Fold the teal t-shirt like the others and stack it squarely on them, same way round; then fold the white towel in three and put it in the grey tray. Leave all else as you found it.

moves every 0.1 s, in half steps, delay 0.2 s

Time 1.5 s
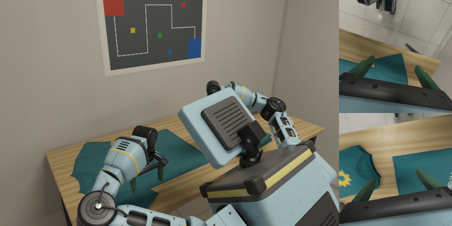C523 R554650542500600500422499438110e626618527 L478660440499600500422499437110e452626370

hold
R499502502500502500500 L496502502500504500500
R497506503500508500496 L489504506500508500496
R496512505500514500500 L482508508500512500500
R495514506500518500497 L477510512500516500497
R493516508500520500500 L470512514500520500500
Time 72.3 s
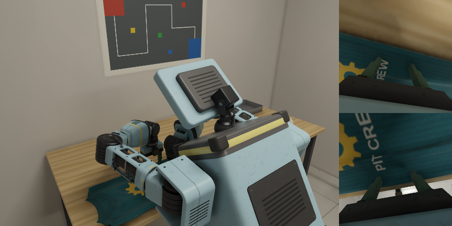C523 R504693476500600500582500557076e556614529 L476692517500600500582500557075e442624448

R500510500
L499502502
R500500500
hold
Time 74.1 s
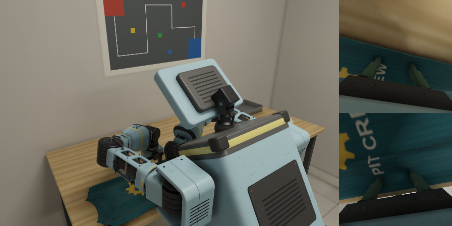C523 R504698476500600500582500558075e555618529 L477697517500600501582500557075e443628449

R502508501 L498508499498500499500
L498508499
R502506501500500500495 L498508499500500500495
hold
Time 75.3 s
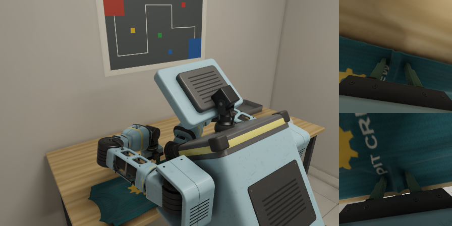C523 R504698476499600500582501558050e555618529 L477697517500600501582500557050e443628449

R502506501498500499494 L498508499498500499495
hold
R500508500501500498495 L497510500500500500494
hold
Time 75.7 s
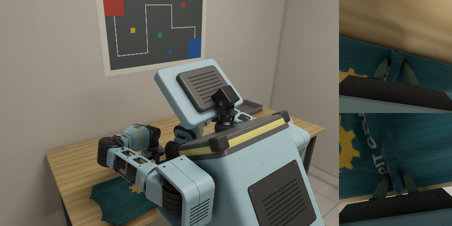C523 R504698476499600500582501557040e555618529 L477697517500600500582500557041e443628449

R500506503500500500494 L498508499500500500495
hold
R502508501500500500495 L500510500500500500494
hold
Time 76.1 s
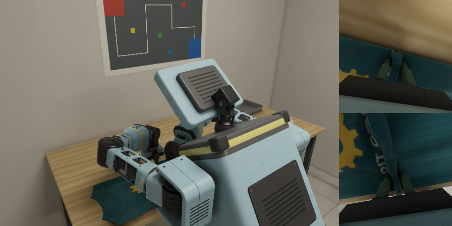C523 R504698476499600500582501557030e555618529 L477697517500600501582500557031e443628449

R500506500498500499495 L498508499497500500494
hold
R502508501501500498494 L500508500500500500495
hold
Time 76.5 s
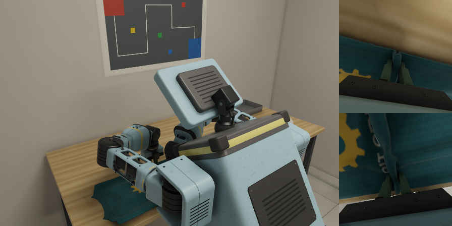C523 R504698476499600500582501557021e555618529 L477697517499600500582501557020e443628449

R502508501500500500492 L498510499500500500492
R502506501
R502506501498500499495 L500508500498500499495
R502508501498500499495 L500508500498500499495
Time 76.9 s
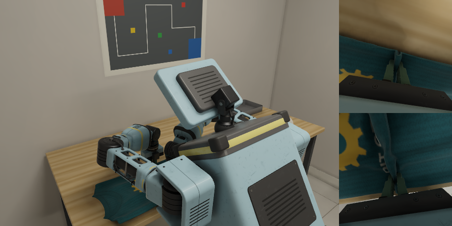C523 R504698476499600500582501557009e555618529 L477697517499600500582500557010e443628449

hold
L500510500
R500508503501500498500
L500508500500500500500
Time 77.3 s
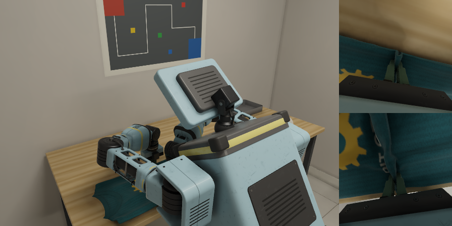C523 R504698476499600500582501558007e555618529 L477697517500600500582500557007e443628449

R502506501
hold
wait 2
R502500501 L500502503
R503492500498502499500 L499494504
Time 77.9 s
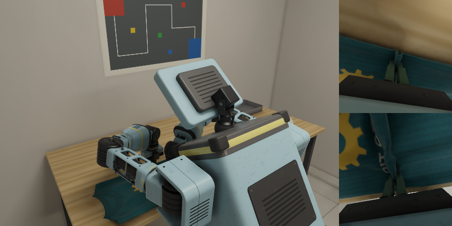C523 R504698476500600500582500558007e555618529 L477697517499600500582500557007e443628449

R501482498 L499482504
R501472498 L500472503
R501466498 L500466500
R500462500 L500462500
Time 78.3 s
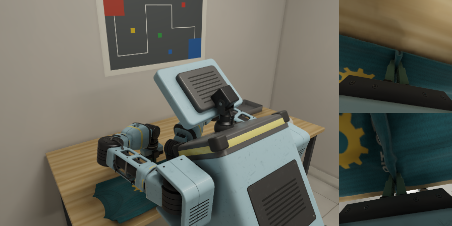C523 R505694476500600499582500557007e556616529 L477693518500600500582500557007e443626449

R500460500 L499460502
R500460500 L500460500
R502462501501500498500 L500462500498500499500
R500462500 L499462502e503476500
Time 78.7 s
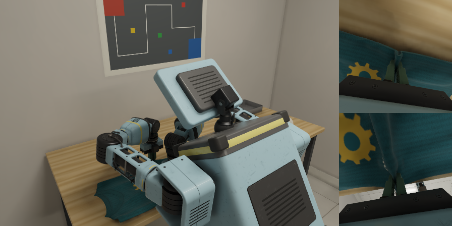C523 R505686476500600500582500557007e557611529 L476685518500600500582500557007e443622449

R500462500 L500462500
R500460500 L500460500
R500460500 L500460500
R500462500 L499460502
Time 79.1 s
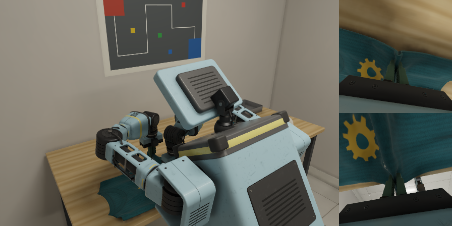C523 R505677476500600500582500557007e559607529 L476676518500600499582500557007e443618448

R502462501 L499462502
R500460500 L500462500
R500460500 L500460500e504474495
R500462500 L500460500
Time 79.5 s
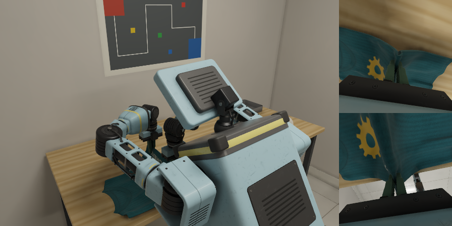C523 R505667476500600500582500557007e560603529 L476666518500600500582500557007e444614448

R502466501 L500464500
R502468501 L500468500
R500474500 L498474499
R500482500 L500482500
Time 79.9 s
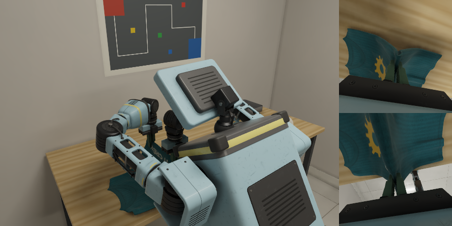C523 R505659476500600500582500557007e562599528 L476658518500600499582500557007e445610447

R500490500 L500490500
hold
hold
hold
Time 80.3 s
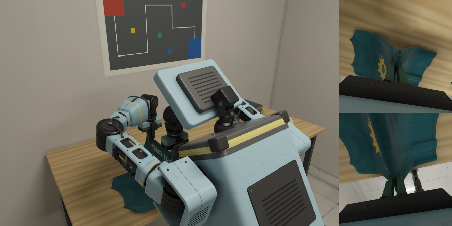C523 R505658476501600500582500557007e562598528 L476657518500600499582500557007e445608447

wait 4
R500494500e501490498 L500492500e497510500
R500482500502500501500e501482498 L500480500e496516505
R500468500e501476498 L500468500502500501500e499510504
R500458500e504470498 L500458500e502498504
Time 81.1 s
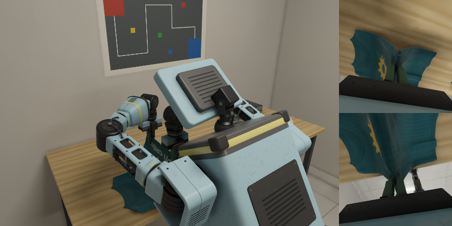C523 R505655476500600501582500557007e562596528 L476653518500600500582500557007e445610448

R500448500e505464497 L500448500e506492505
R501448498e504462495 L500448500e507484504
R500452500e505460494 L500452500502500501500e509476502
R500460500502500501500e505462494 L500458500e508476499
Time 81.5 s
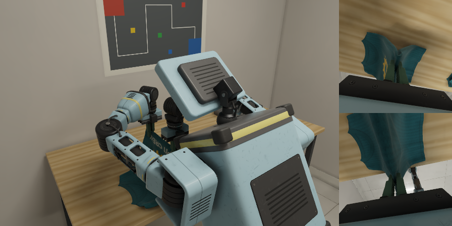C523 R505643476500600501582500557007e563588527 L476642518499600500582500557007e446608449

R500462500e505462494 L500460500e508474499
R500464500e505462494 L500462500e510472498
R501460498e507460492 L501458498e511468496
R500458500e508458491 L500458500e512466495
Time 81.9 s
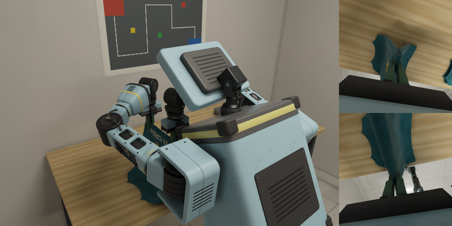C523 R505635476499600501582500557007e564580525 L476633517499600501582500557007e448602449

R500460500e509458489 L500460500502500501500e512466495
R500464500e509460489 L500464500e514468493
R501462498502500501500e509460487 L501460498e518468494
R501460498e510458485 L503458500e522464493
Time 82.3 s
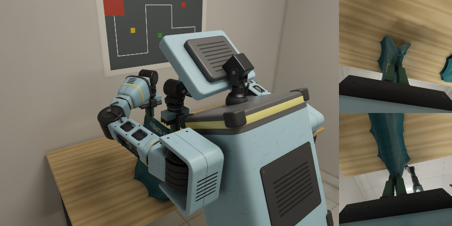C523 R505626476499600501582500557007e566570523 L476624517498600502582500557007e451595448

R500462500e513458482 L500462500e525464492
R500464500e514460480 L499466502e528466492
R500470500498500499500e513466479 L500474500498500499500e533472492
R499482502497500497500e513476479 L500490500e536480492
